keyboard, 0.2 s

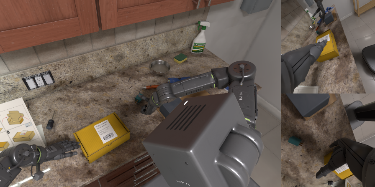R 34 712 595, -70 42 57, 21 90 -39, 61, tips 12 -10 103, 13 89 104, 5 37 62, -9 34 56, -18 33 50. L -279 727 297, 5 100 -8, -58 -4 -81, 24, tips 46 -87 62, 23 -120 82, 3 -129 86, -15 -122 82, -34 -103 72. Base. Camera 868, 3 73 69, 100 -4 0

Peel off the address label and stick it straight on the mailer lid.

esc
